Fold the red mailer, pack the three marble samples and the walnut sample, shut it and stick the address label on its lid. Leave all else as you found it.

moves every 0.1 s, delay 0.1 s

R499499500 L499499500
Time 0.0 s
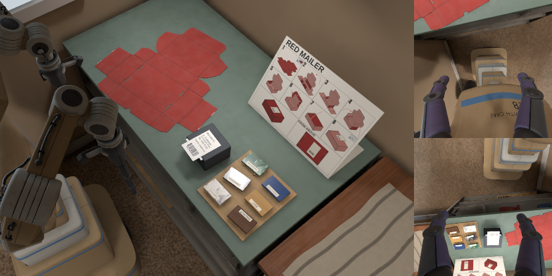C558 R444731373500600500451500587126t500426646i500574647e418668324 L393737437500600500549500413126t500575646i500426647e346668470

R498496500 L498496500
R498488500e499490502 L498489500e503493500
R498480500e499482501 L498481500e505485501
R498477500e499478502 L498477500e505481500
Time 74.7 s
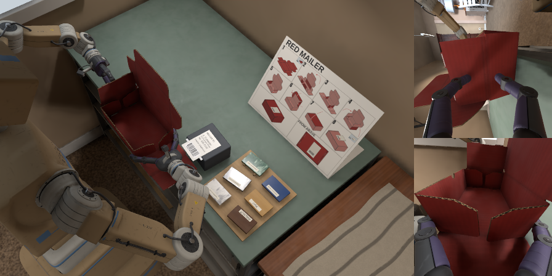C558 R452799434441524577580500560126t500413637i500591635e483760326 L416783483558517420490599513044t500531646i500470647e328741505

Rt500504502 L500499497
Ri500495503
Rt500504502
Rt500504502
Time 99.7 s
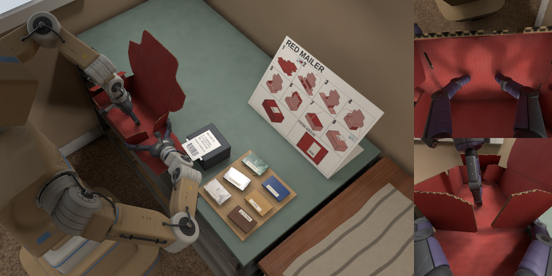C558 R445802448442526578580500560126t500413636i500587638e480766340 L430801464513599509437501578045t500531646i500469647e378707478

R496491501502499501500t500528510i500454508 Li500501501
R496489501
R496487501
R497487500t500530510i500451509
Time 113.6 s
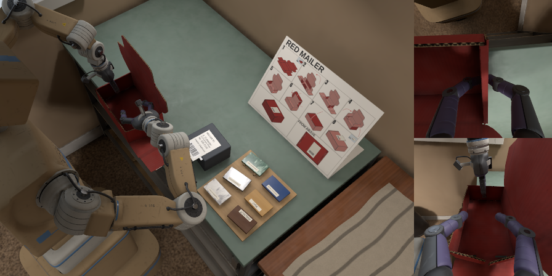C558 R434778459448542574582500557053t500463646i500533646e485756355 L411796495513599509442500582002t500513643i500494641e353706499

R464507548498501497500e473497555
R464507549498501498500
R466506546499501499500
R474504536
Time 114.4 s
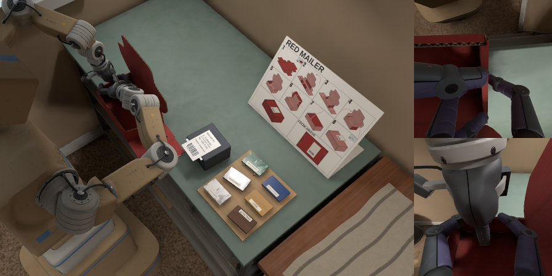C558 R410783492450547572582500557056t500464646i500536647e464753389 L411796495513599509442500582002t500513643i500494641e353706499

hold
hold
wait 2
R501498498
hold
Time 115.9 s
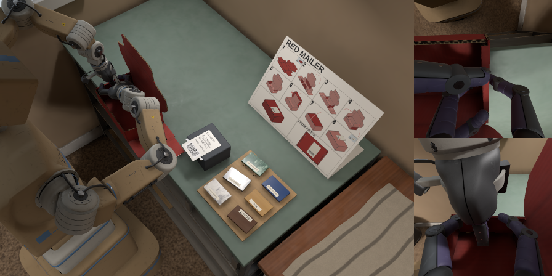C558 R411784493449545574582500557056t500464646i500536646e464755389 L411796495513599510442500581004t500514644i500493641e353706499

R501521497t500499500i500500501 Lt500491497i500510496
Lt500492497i500509496
R500521497
R500521497 Li500509496
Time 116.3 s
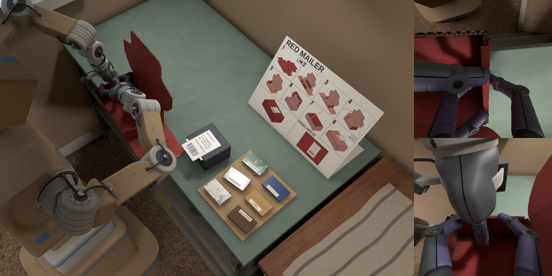C558 R411784493449543574583500557056t500463646i500535646e463756388 L411796495513599510442500581004t500514644i500493642e354706499

Ri500501502
hold
Lt500493497
Ri500502502
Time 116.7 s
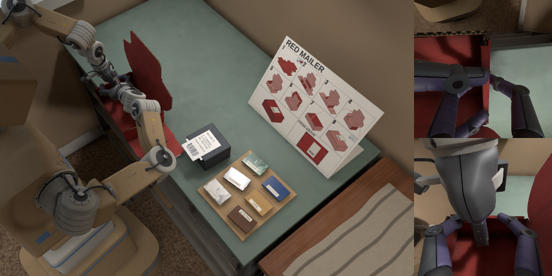C558 R411784493449543575583500556056t500463646i500535646e463756388 L411796495513599510442500581004t500514644i500493642e354706499

Li500508496
Lt500490497i500510496
R500523496t500501501i500503502
R500525496
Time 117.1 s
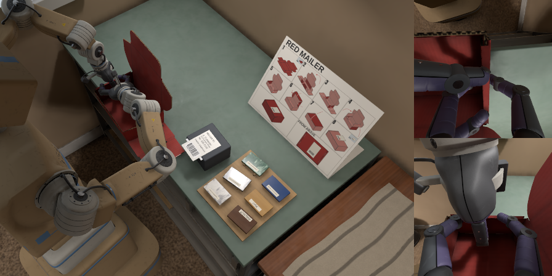C558 R411784493449542575583500556056t500463646i500535646e463756388 L411796495513599510442500581004t500514644i500493642e354706499

R500527496
R499499500500500500500t500501500 L499499500500500500500
hold
R499500502t500501500i500503501
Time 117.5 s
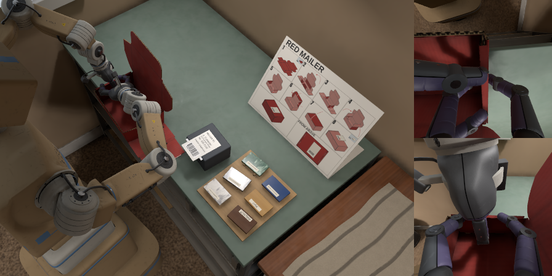C558 R411784493449541575583500556056t500464646i500536648e464757387 L411796496513599510442499582004t500513644i500492642e354706499

R499500499 L499500499
hold
Ri500501500 Lt500493497
R499498498498499499500 Lt500497499i500505498
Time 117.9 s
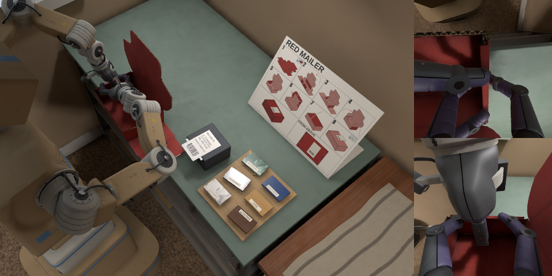C558 R411784493449542575583500556056t500464646i500537648e463757388 L411796496513599510442499581004t500513644i500492642e353706499

R499495496495499497500i500501499 Lt500501500i500499500
R501493493495500497500i500500499 Lt500503500i500498500
R505493490498500498500t500499500i500499499 Lt500505500i500496500
R505495491 Lt500507501i500491502
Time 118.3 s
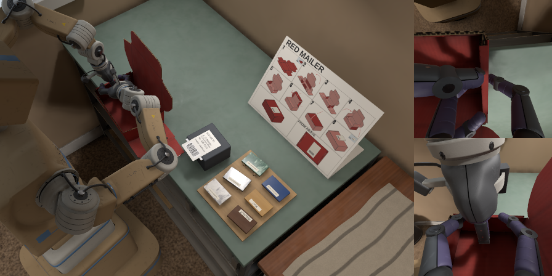C558 R411783492450547573583500556056t500465646i500537647e464754389 L411796496513599510442500581009t500515644i500490643e353706499

R502498495i500499500 Lt500507501i500488503
Ri500499500 Lt500505501i500487503
Li500489503
Li500492502
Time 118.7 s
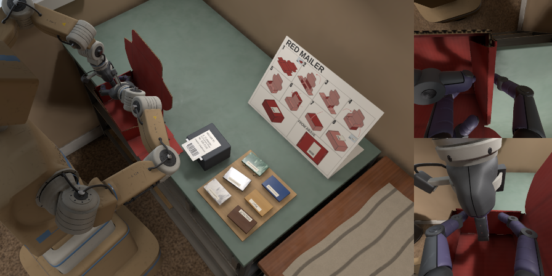C558 R412782490450548573582500557056t500464646i500536647e466754387 L411796496513599510442500581029t500523646i500477646e353706499

hold
Li500499501
Li500501500
Lt500498500i500499500
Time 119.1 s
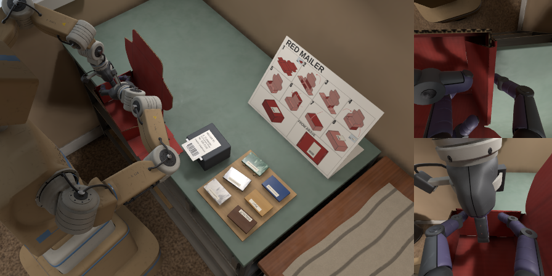C558 R412782490450548573582500557056t500464646i500536647e466754387 L411796496513599510442500581036t500523646i500471648e353706499

L501500499500501500500t500496500i500501499
L502501501499503500500i500502499
L502501501499503500500t500496500
L500500501t500493498i500514497
L499499501t500482492i500531488
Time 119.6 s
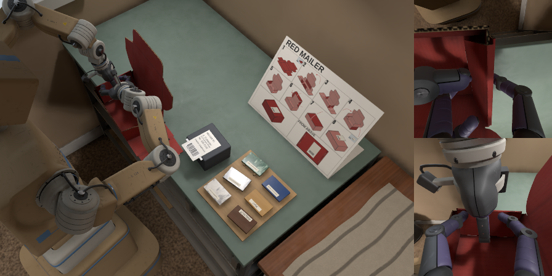C558 R412782490450548573582500557056t500464646i500536647e466754387 L411797496513599508445501583032t500520646i500471647e353707499

L498499501t500472485i500544477
Lt500473484i500539478
L499499500t500473485i500538478
L499498500t500474486i500538479
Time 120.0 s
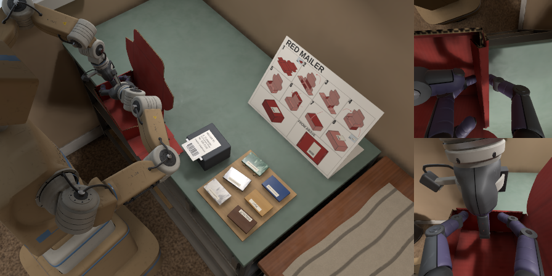C558 R412782490450548572582500557056t500464646i500536647e466754387 L411797497513599508445501583014t500513643i500482644e353707499

L499498500t500475487
Li500538478
L499499499i500539477
hold
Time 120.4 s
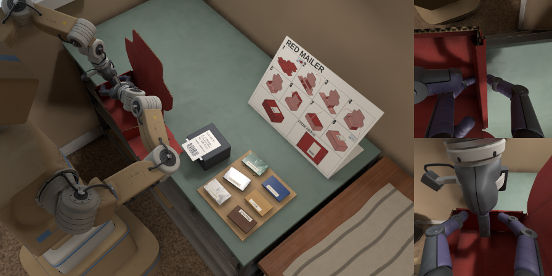C558 R412782490450548572582500557056t500464646i500536647e466754387 L411797498513599508445501583013t500511643i500481645e353707499

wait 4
L499498500
hold
hold
hold
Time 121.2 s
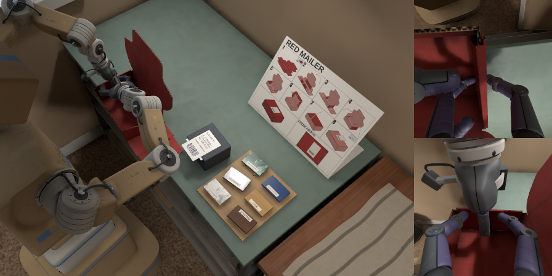C558 R412782490450548572582500557056t500464646i500536647e466754387 L410797498513599508445501583013t500511643i500481645e352707499

L500500498
L500502498
L500503499
L500503499
L499504499
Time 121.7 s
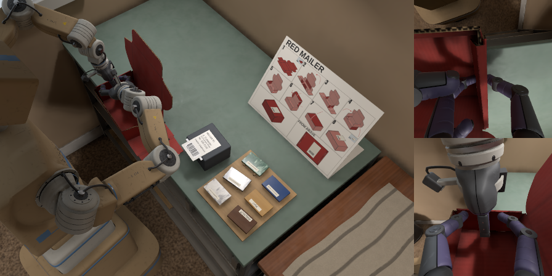C558 R412782490450548573582500557056t500464646i500536647e466754387 L410798498513599508445501583013t500511643i500482645e352707499

L499504499
hold
L500504499
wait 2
L501502498t500481490i500533483
L502501497t500484493i500529487
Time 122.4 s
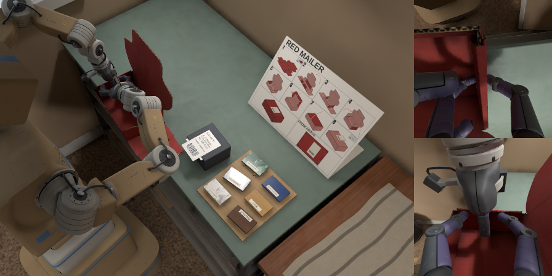C558 R412782490450548573582500557056t500464646i500536647e466754387 L410798498514599508445501583013t500511643i500482644e353708499

L502503497502500501500t500486494i500525489
L502506496504500502500t500487495i500523491
L502507496503500502500t500488495i500521492
L501508497502500502500t500488495i500520492
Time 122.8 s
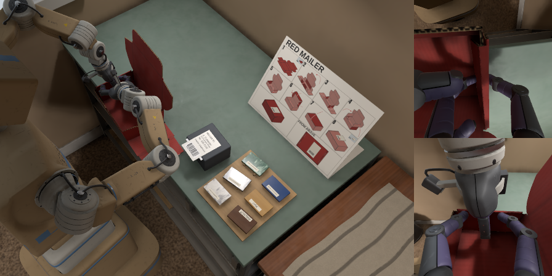C558 R412782490450548573582500557056t500464646i500536647e466754387 L411798497512599511445497583014t500512643i500482644e354707498

L501508498t500488495i500518493
Li500517494
Lt500485494i500520493
Lt500482492i500523491
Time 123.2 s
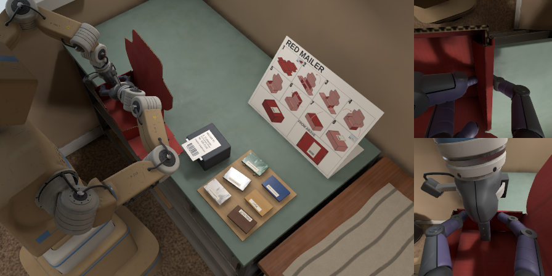C558 R412782490450548573582500557056t500464646i500536647e466754387 L411799497511599513445495583014t500515644i500484643e356707497

Lt500478489i500528487
Lt500473486i500534482
Lt500473485i500535480
L499506499498500499500
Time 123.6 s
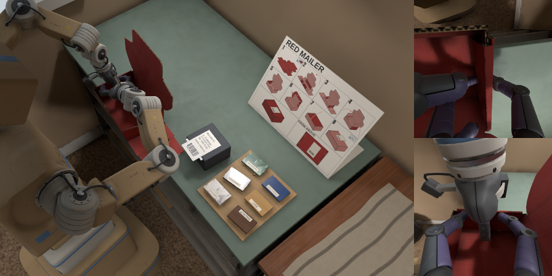C558 R412782490450548573582500557056t500464646i500536647e466754387 L411799497511599513444495583012t500514644i500485642e356708497

L499505500495501497500
L499505500494502496500
L498505501494501496500
L498506501494501497500
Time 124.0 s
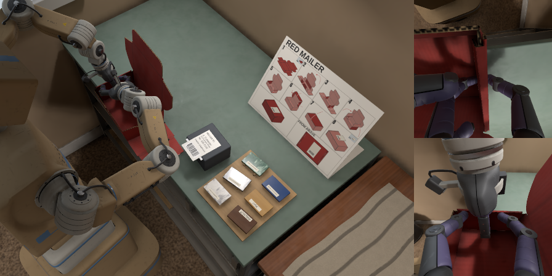C558 R412782490450548573582500557056t500464646i500536647e466754387 L411799498515599506446503584011t500512643i500485642e352708500

L498506501494501497500
L498505501494501496500
L498505501494501496500
L498506501496501498500t500477488i500538478
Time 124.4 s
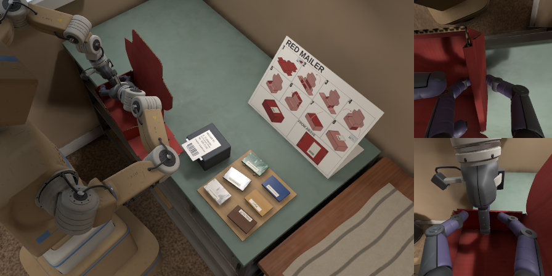C558 R412782490450548573582500557056t500464646i500536647e466754387 L411799498521598497447514584011t500510642i500483644e346710503

L499505500498501499500
L499505499499500500500t500479489
hold
hold
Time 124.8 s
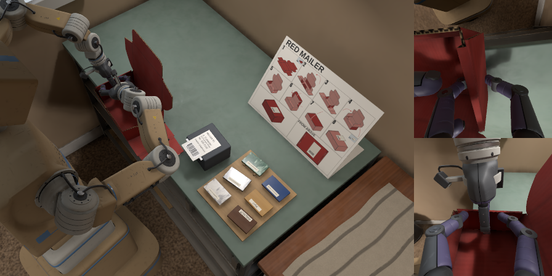C558 R412782490450548573582500557056t500464646i500536647e466754387 L411799498523597494448517584011t500509641i500482644e344711504

L499503500498500499500
L499501500496501498500i500539476
L499500500496501497500
L499498500495501497500
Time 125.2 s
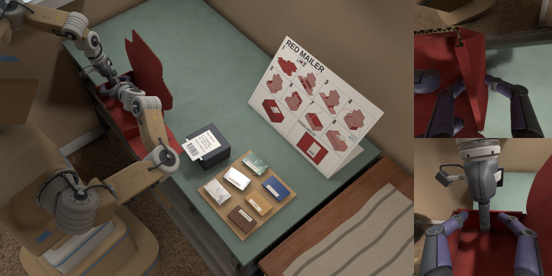C558 R412782490450548572582500557056t500464646i500536647e466754387 L411799498525596490449521583011t500509642i500482644e343712504

L498497500495501497500
L499496499496501497500
hold
L500498498499500499500
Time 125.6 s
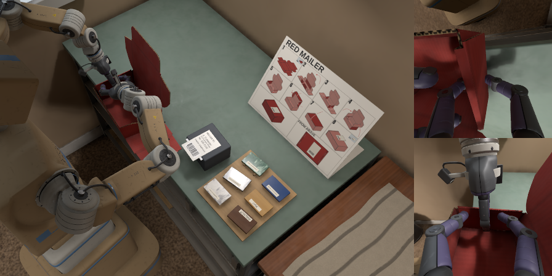C558 R412782490450548572582500557056t500464646i500536647e466754387 L410798499528595484451528583011t500510642i500482645e339713505

hold
hold
Lt500479489i500540475
hold
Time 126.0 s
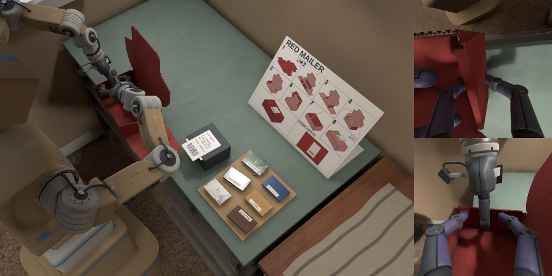C558 R412782490450548572582500557056t500464646i500536647e466754387 L410798499529594484451529582011t500510642i500482645e338713505

R501500498 L500498498500500500500
R505508498498501499500 L500499498503500502500
R510517498495501497500 L500500498506499504500
R510521498494501496500 L500501497507498505500
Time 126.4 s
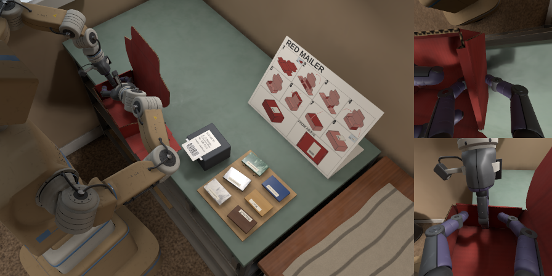C558 R414785490451550572583500556056t500464646i500536647e466754387 L410799498527595487451525583011t500510642i500483645e340713505

R507522498494501496500e496495506 L501500497507499505500
R503523499494501495500e494494509 L500500498504499503500
R501523500494501495500
R499520502496500497500
